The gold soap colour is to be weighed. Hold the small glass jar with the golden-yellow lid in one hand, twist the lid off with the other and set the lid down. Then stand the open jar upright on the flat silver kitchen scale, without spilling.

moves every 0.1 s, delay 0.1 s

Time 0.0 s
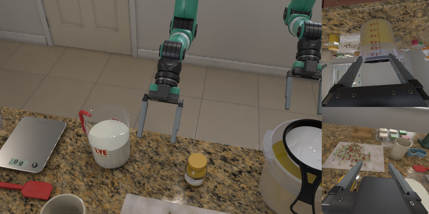C544 R496663386483554417402500520080e518643495 L604663414483554417598500480080e626643523

hold
R500497500 L500497500
R500491500e500491500 L500491500e500491500
R500481500e500482500 L500481500e500482500
R500472500e500474499 L500472500e500474500
R500469500e500473500 L500469500e500473500
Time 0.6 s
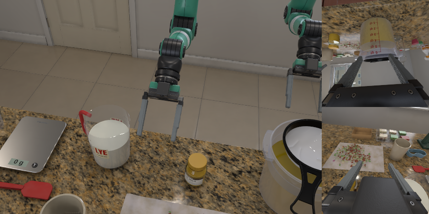C544 R496660386483554417402500520080e518641495 L604660414483554417598500480080e626641523

R500469500e500473500 L500469500e500473500
R500472500e500473500 L500473500e500473500
R500479500e500474501 L500479500e500473501
Re500483501 Le500482501
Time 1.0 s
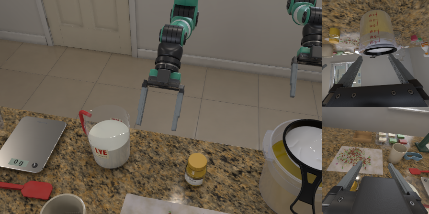C544 R496648386483554417402500520080e518629494 L604648414483554417598500480080e626629523

L500496500
hold
R500499500
hold
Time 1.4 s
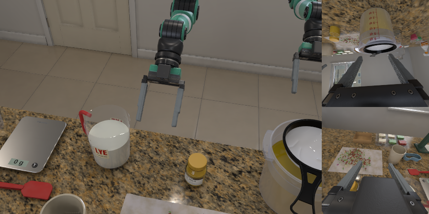C544 R496646386483554417402500520080e518627495 L604646414483554417598500480080e626627523

hold
R505507506500499500500 L493505506501503499500
R510516512501498500500 L486512512502507499500
R518530523501496500500 L475521522504512497500
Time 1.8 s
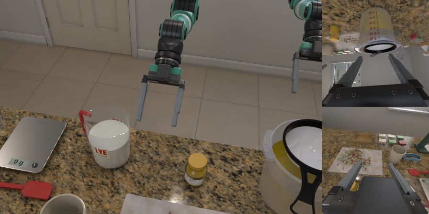C544 R496646386483554417402500520080e518627495 L603647414483554418598500479080e626627523

R523537528502495500500 L469527528506515497500
R527543534502494500500 L464531533507517496500
R528544534502494500500 L463533534507518496500
R528545535502494499500 L462533535507518496500
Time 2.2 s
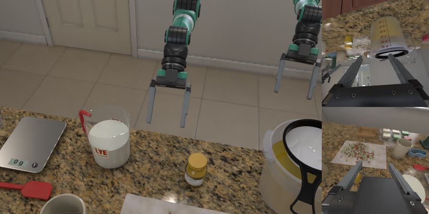C544 R505660397488556418401499514080e522630509 L592657425471561426592498461080e633625527

R527545535502494499500 L462533535507518496500
R527544535502494499500 L462533536508518496500
R527544535502494500500 L463533536508519496500
R528544534502494500500 L463533536508519496500
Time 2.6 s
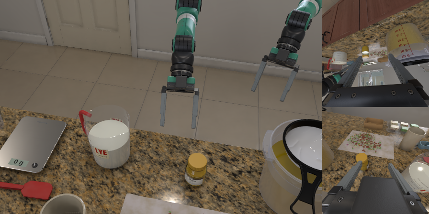C544 R513674407494557418400500508080e523631518 L580667435461567437583497445080e638624525

R527543534502494500500 L464532535507518496500
R524538530502494499500 L468528531506516497500
R519530525502495500500 L474522526505513497500
R513520516 L482514517504509498500
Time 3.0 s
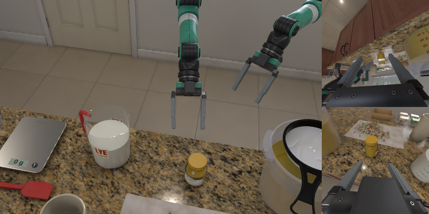C544 R523691421500559420400500500080e523630527 L567679448452574454568498427080e641626517

R508512510501498500500 L489508511503506499500
L495504505
hold
hold
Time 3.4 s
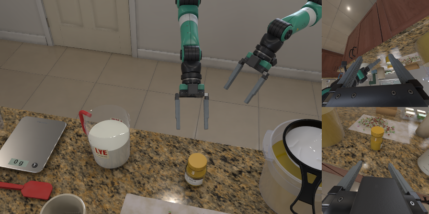C544 R526695424502560420400500498080e523630528 L563682452450576459563500422080e641626515

hold
hold
B504501500
B517504500
B533507500
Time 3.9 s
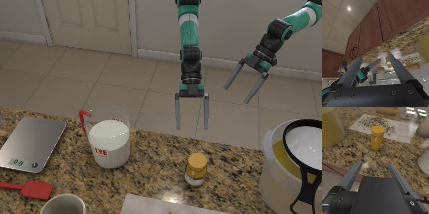C544 R526695424502560420400500497080e523630526 L563682451450576460563500422080e641626513

B545510500
B546510500
B537509500
B520505500
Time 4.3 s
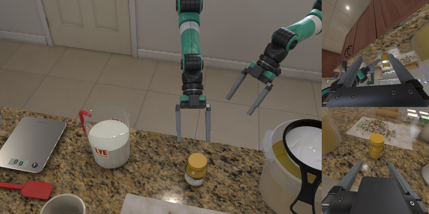C544 R526695408502560420400500497080e523630512 L563682436450576459563500422080e641626499

hold
R500501503
hold
L500500500
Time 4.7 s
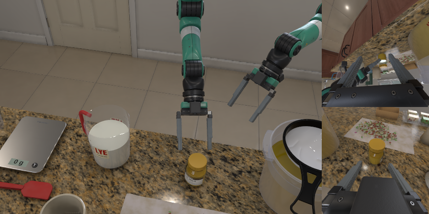C544 R526695403502560420400500497080e524630507 L563682431450576460563500422080e641627494

hold
hold
hold
R500505496497500500500 L500500500495508496500
R500510492494500500500 L500500500489517491500
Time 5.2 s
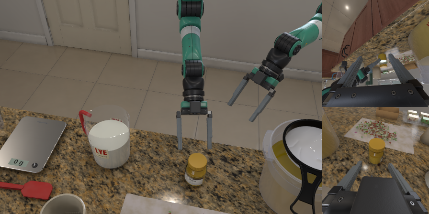C544 R526695403502560420400500497080e524630507 L563682431450576460563500422080e641626494

R500516483492500500500 L500500500482528486500
R500517475492500500500 L500500500477534482500
R500514467 L500500500473541479500
R500511465497500500500 L500500500470545476500
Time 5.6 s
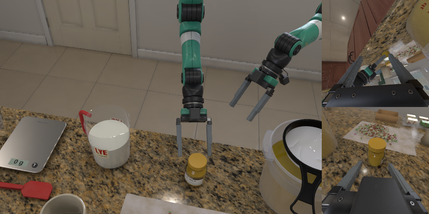C544 R526699398502554416400500498080e524631500 L563682431450576460538477410080e641626494

R500507468 L500500500468548475500
R500505475 L500500500468549475500
R500503484 L500500500468549475500
R500502491501500500460 L500500500468549474500
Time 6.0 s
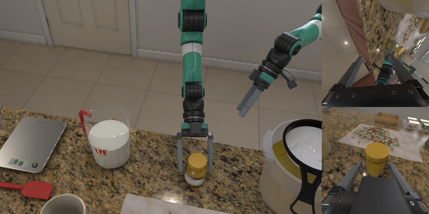C544 R526703386502551414400500497080e524629483 L563682431450576460468440427080e641626494

R500501496501500500460 L500500500467549474500
R500501499500500500460 L500500500467549474500
R500500500500500500460 L500500500468549475500
R500500500500500500490 L500500500469548475500
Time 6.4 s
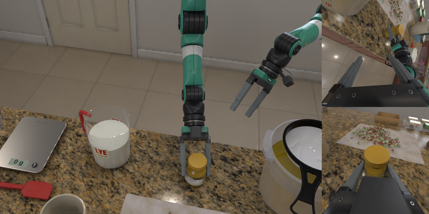C544 R526703384502552414400500498063e524629482 L563682431450576459424439478080e641626494

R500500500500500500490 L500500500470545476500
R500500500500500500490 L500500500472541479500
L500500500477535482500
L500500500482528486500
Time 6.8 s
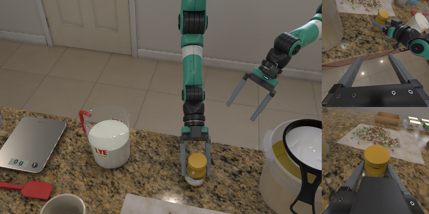C544 R526703384502552414400500498062e524629482 L563682431450576459417472549080e641626494

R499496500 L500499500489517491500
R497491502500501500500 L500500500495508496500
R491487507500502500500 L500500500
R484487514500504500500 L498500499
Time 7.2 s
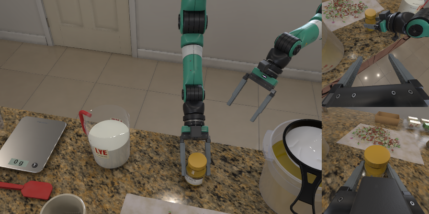C544 R526702385502552415400500498062e524629483 L563682431450576460427487567080e641626494

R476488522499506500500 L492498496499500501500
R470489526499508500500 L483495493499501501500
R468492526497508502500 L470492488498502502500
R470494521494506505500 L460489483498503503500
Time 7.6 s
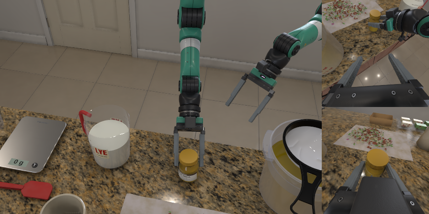C544 R518697392495552415400500505064e524631497 L560681430449576459428487568080e638628491

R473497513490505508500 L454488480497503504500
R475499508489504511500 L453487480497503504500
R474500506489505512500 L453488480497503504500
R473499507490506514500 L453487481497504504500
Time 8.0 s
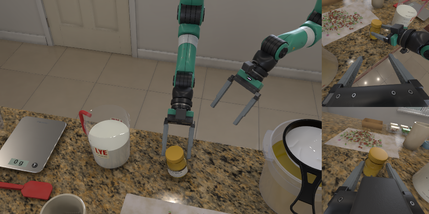C544 R510696397488543410401493510066e524631499 L546678424445572459430487571080e630630484

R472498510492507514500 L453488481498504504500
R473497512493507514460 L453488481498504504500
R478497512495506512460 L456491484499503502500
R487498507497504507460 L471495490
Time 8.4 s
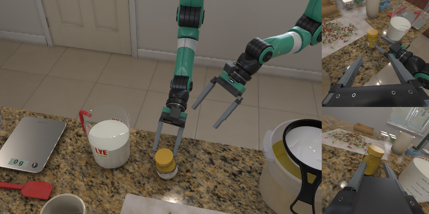C544 R501696400475530408404478519052e523631496 L530674417440569459434486574080e618631475

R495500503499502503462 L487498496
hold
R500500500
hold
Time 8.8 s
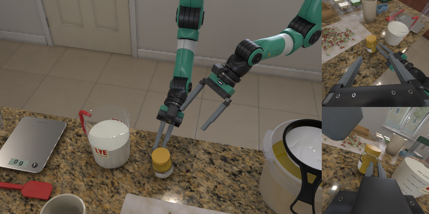C544 R497695402470525408407473523002e523631494 L522672414439568460435486575080e611630472

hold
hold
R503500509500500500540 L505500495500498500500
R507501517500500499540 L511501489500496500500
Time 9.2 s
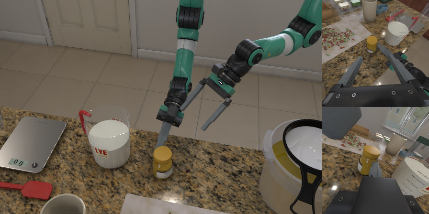C544 R497695402470525408407473523000e523631494 L522672414439568460435486575080e611630472

R515502521502498495540 L520501480500493500500
R519503516505496490540 L526502475500491501500
R520502505509495486540 L526501474500491501500
R517503497511496484540 L522502479500492501500
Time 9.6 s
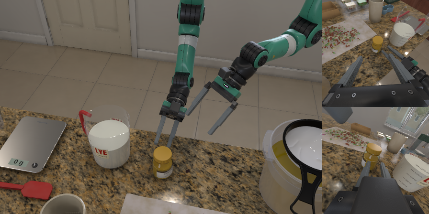C544 R501696407473529408405477521037e524631502 L528673408441568456431486571080e613630472

R512501495512498485529 L513500486
R507500497512500487500 L508500492500497500500
R503499502512502490500 L504500496
R499497503511503491500
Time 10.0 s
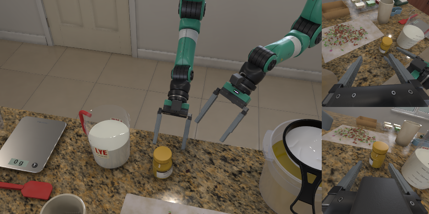C544 R506696407482546413402492516080e526630508 L534673403444567452426485565080e615630472

R496497506510505493500
R496497506508505495500
R496498505506503497500
hold
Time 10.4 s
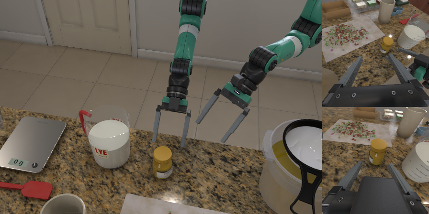C544 R505695408483558420402499520080e526630510 L534673402444568452426485565080e615630472

hold
R500500500500501500500
hold
hold
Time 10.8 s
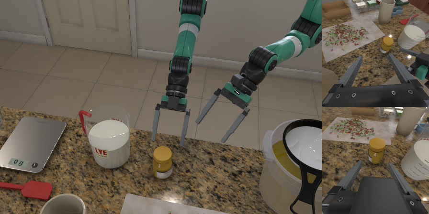C544 R504695409483560422402500521080e526630511 L534673402444568452426485565080e615630472

hold
R499504496497500501500
R497509491494500501500
R495515482492500502500
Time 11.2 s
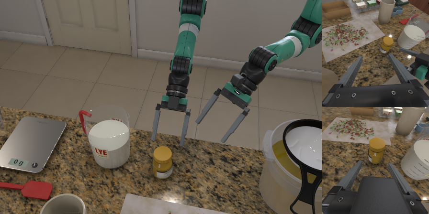C544 R504695409482560422402500522080e526630510 L534673402444568452426485565080e615630472

R492516474492500502500
R492514467
R491510465
R492507469
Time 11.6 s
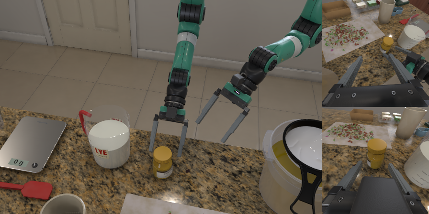C544 R502701399482551416402500521080e523631496 L534673402444568452425485565080e615630472

R494505475
R496504484
R498502491
hold
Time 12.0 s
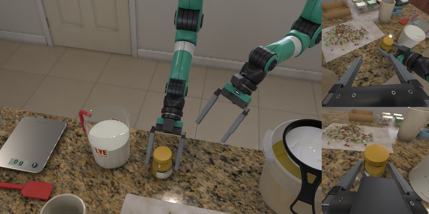C544 R500703391482551416402500521080e521630487 L534673402444567452425485565080e615630472

R500500499
hold
R500500500500500500460
R500500500500500500460
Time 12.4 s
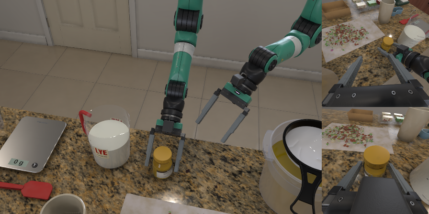C544 R500703390482552416402500522080e521630486 L534673402444568452426485565080e615630472

R500500500500500500460
R500500500500500500460
R500500500500500500490
R500500500500500500490
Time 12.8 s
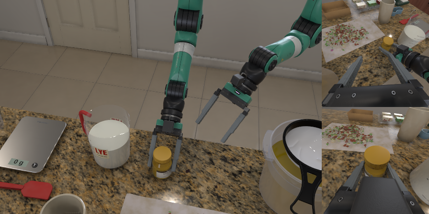C544 R500703390481552416402500522063e521630486 L534673402444568452426485565080e615630472

R500500500500500500490
hold
hold
hold
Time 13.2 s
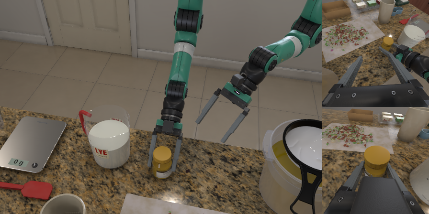C544 R500703390481552416402500522063e521630486 L534673402444568452426485565080e615630472

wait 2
L499500500
R500496500499500500500 L493500502500501499500
R500491501499500501500 L483500504500503499500
R501488502496499503500 L470500506501505498500
